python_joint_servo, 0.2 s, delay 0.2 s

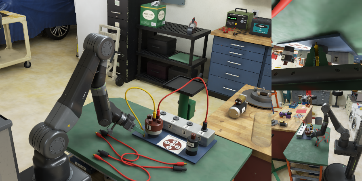R joints 2 48 120 -128 46 152, 546 -105 42, 55 -58 -59, 58 78 -23, 9. Torso joints 521. Base. Camera -503 -879 904, 71 56 -43, 63 -78 2
arm.servo_j([0.040, 0.832, 2.101, -2.237, 0.795, 2.652])
arm.gripper.move(0.009)
torso.move(0.521)
base.move(0.000, 0.000, 0.000)

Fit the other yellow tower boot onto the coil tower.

arm.servo_j([0.035, 0.811, 2.104, -2.218, 0.786, 2.632])
arm.gripper.move(0.000)
